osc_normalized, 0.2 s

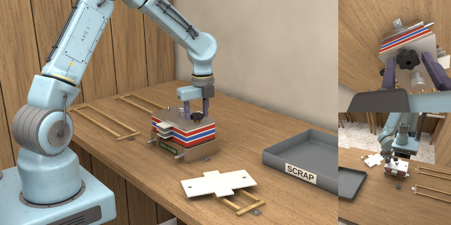R 543 -20 139, 0 -1 -100, -98 21 0, 47. Base. Camera -273 -1059 634, 52 78 -35, 82 -57 -5

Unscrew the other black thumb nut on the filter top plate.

[-0.029, -0.051, -0.002, 0.016, -0.001, -0.688, -0.31, 0.000, 0.000, 0.000]
